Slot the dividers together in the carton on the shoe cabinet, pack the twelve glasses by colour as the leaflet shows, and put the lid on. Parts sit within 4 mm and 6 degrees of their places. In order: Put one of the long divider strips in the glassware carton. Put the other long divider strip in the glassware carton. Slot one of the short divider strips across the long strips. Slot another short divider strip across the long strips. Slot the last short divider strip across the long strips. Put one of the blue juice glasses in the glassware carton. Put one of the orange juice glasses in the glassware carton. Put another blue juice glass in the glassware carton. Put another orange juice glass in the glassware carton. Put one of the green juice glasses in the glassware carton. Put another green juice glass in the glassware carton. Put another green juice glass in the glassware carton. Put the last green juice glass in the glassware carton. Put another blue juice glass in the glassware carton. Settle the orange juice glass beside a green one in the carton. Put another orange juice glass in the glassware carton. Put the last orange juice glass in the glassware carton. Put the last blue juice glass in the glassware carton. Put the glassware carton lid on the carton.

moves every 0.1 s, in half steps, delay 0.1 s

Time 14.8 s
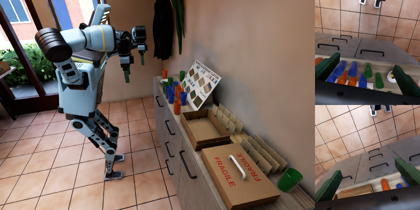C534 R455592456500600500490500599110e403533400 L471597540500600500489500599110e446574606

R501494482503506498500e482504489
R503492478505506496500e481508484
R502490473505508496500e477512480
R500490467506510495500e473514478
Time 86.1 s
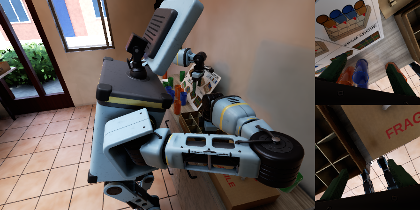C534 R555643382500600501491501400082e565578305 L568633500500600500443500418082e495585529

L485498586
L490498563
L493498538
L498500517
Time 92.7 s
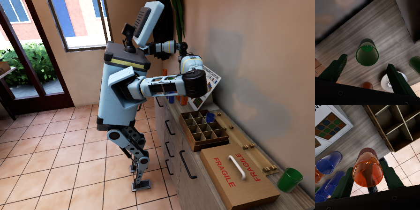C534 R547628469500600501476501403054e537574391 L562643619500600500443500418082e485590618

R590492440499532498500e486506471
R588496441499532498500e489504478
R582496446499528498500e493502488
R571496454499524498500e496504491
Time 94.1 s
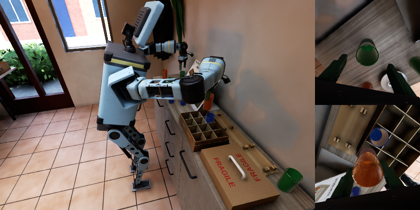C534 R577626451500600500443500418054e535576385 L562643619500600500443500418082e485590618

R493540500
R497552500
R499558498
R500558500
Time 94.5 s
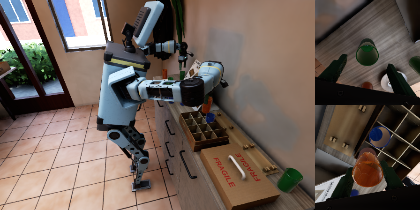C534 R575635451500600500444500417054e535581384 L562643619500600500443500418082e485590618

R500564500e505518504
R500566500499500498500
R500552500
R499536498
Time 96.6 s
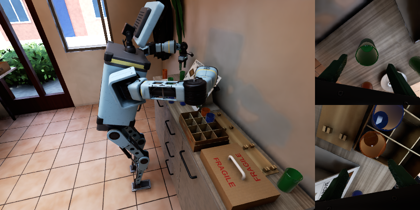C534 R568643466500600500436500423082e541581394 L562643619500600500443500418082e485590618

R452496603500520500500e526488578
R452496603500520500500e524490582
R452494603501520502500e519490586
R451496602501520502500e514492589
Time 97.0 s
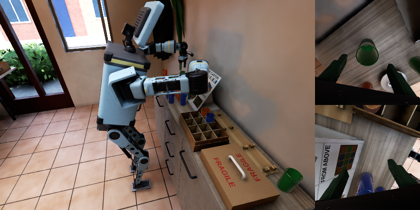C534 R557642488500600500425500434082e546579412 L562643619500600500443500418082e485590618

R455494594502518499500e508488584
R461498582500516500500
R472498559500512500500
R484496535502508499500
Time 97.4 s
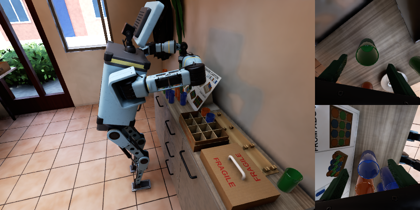C534 R549641506500600499417500444082e547577429 L562643619500600500443500418082e485590618

R494498515
R498500504501500502500
hold
R500500500
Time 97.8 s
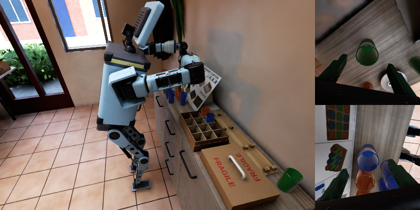C534 R548641508500600500417500445082e547577430 L562643619500600500443500418082e485590618

R500502500
R498512501
R497526500
R499544498
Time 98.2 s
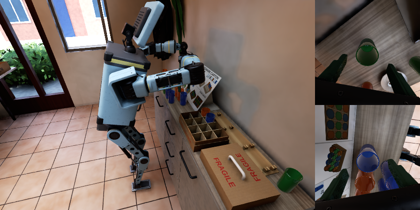C534 R547644508500600500417500445082e547579431 L562643619500600500443500418082e485590618

R502556499
R500550500e502518503
R500534500500500500468e501510504
R500516500
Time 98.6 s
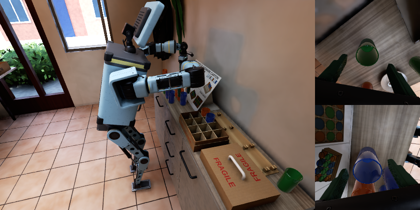C534 R548654508500600500417500445072e548583431 L562643619500600500443500418082e485590618

R499508498
R500502500
R500500500500500500492
R500490500
R500476500
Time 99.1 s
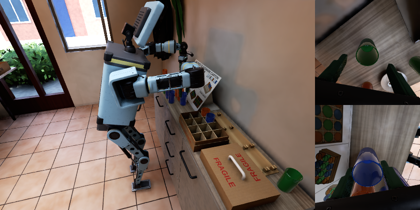C534 R547654508499600500417500445055e548583431 L562643619500600500443500418082e485590618

R502450499
R502426493502500499504
R507410480
R512406466e490450463
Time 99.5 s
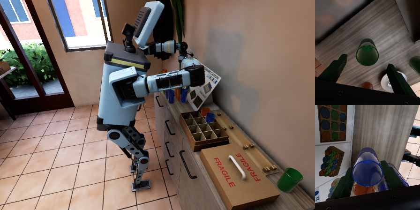C534 R548642506500600501417501445055e547577428 L562643619500600500443500418082e485590618

R519416448498496501500e487454450
R527430432498490501500
R532448416500486500500
R535468406500486500500
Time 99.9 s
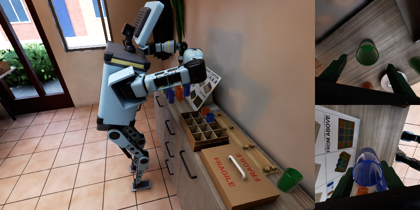C534 R553625494500600500419500441055e544570414 L562643619500600500443500418082e485590618

R537484402500486500500e481504414
R537496402500486500500e478510417
R537502400500488500500e474514419
R537504400497488500500e472514426
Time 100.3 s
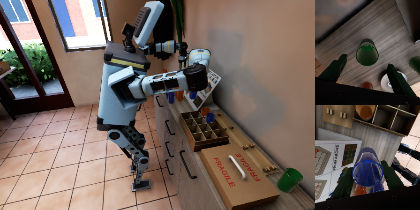C534 R561622473500600501426501432055e539572395 L562643619500600500443500418082e485590618

R537500400499488498500
R537502400500488500500
R537504400500488500500
R537502400499488498500
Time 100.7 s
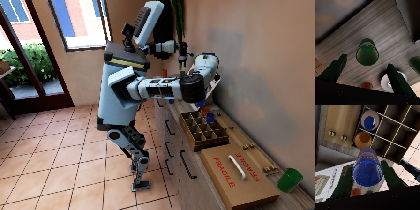C534 R569623451500600501433500426055e532577381 L562643619500600500443500418082e485590618

R537502402499488498500e466512451
R537504402498488501500e470510460
R533502410498488501500e472508466
R528502424499490498500e478508474
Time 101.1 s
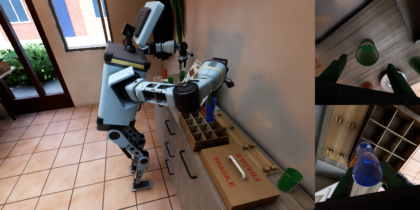C534 R577624430499600500440500420055e526579372 L562643619500600500443500418082e485590618

R520500447499494498500e485504484
R512502466500496500500
R506498485
hold
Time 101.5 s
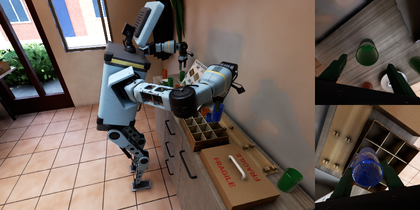C534 R581624420500600501444501417055e523580369 L562643619500600500443500418082e485590618

hold
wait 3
R500500503
hold
hold
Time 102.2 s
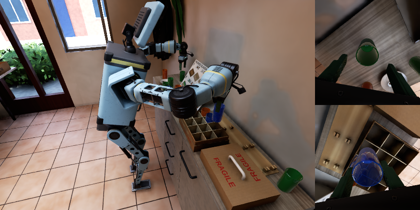C534 R582624420500600501444501417055e523580369 L562643619500600500443500418082e485590618

hold
R498510501
R498526501
R500544500
R500558500
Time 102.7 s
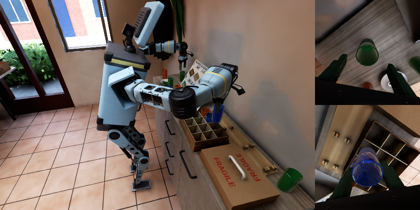C534 R581628420500600501444501417055e523582369 L562643619500600500443500418082e485590618

R499562498
R499560498499498498500
R499564498e503516500
R498568501e504516502
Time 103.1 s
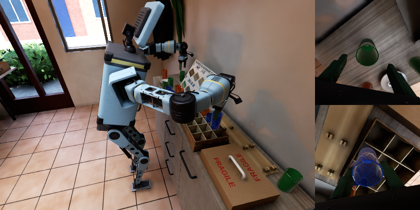C534 R581641420501600500444501417055e523587368 L562643619500600500443500418082e485590618

R500554500500500500500e505516504
R500538500e501508502
R500522500e500506500
R500514500
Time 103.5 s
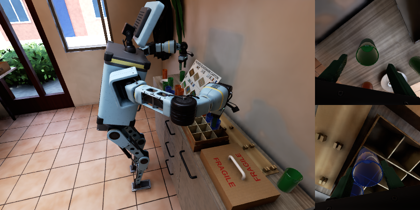C534 R581652420500600500444500417055e524589368 L562642619500600500443500418082e485590618

hold
R499502498500500500515
hold
hold
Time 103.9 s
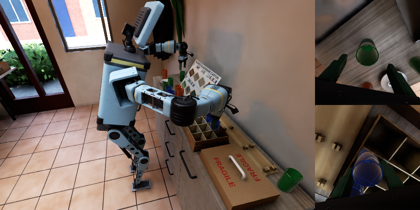C534 R581653420500600500444500417063e524590368 L562643619500600500443500418082e485590618

hold
hold
hold
R500488500
R500472503
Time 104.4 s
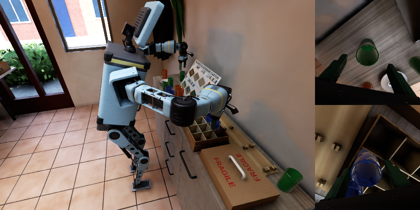C534 R581653420500600500444500417070e524590368 L562643619500600500443500418082e485590618

R497456510500502500500
R494450519498506501512
R486464548500518500500
R473484578501528502500e522484526
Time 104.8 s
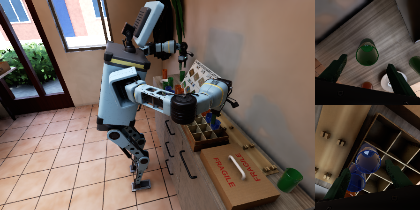C534 R580644425500600500439500421082e525587370 L562643619500600500443500418082e485590618

R466494595501534502500
R465496604500538500500
R463500608500538500500
R463496608500538500500e542486563
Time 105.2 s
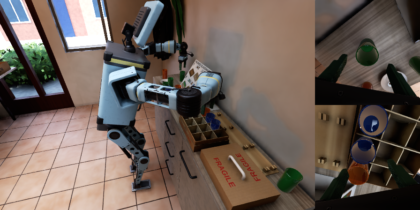C534 R572643447500600500420500440082e533585380 L562643619500600500443500418082e485590618

R462496606501538502500e540482567
R462498606501538502500e537486570
R465496606501538502500e536490578
R463496608500540500500e532490583
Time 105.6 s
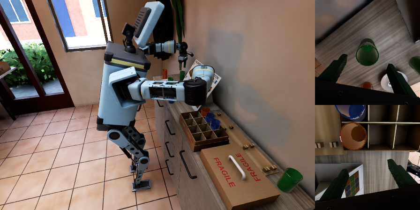C534 R563642470500600500406500465082e541581395 L562642619500600500443500418082e485590618

R462498606500540500500e529492588
R464496605502538499500e523490590
R464498605503538500500e517490592
R463496608501538502500
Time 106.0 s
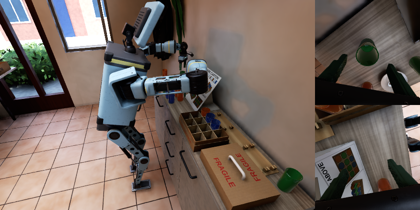C534 R555642492500600500400500494082e546579415 L562643619500600500443500418082e485590618

R463496608500538500500
R462498603500538500500
R466498595502534499500e493494590
R471498582503530500500e489494578
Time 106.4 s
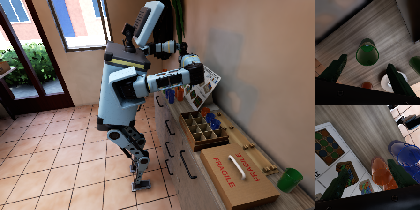C534 R547641515500600499402500521082e546578438 L562643619500600500443500418082e485590618

R479498558503522500500e490496557
R488500537500514500500
R495500516
hold
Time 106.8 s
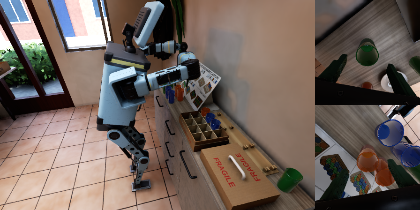C534 R543641524500600499406500533082e545578447 L562643619500600500443500418082e485590618

hold
hold
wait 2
R502502499
hold
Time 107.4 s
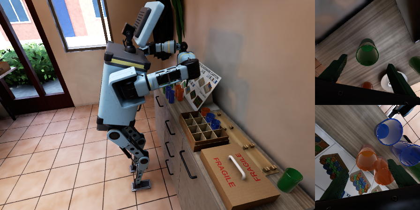C534 R543641524500600500405500533082e545578447 L562643619500600500443500418082e485590618

hold
hold
R500510500
R502526499
R502546499
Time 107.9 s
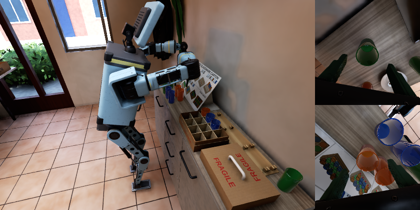C534 R544643524500600500405500533082e545579447 L562643619500600500443500418082e485590618

R500558500
R500550500
R499534498500500500468
R500516500
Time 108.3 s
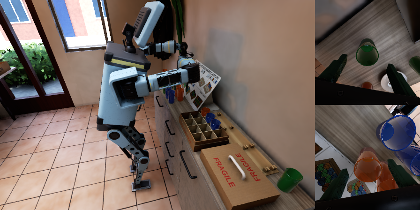C534 R544653524500600500405500533082e546585447 L562643619500600500443500418082e485590618

R498508501
hold
R500500500
R500490500
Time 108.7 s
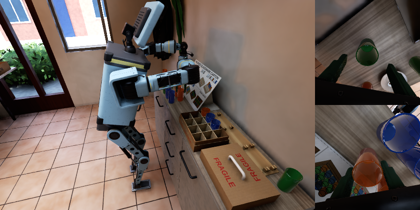C534 R544654524500600500405500533055e546586447 L562643619500600500443500418082e485590618

R500472500500500500492e498480494
R502444496e497464490
R503420490e497454482
R508406477501500502500e498454471
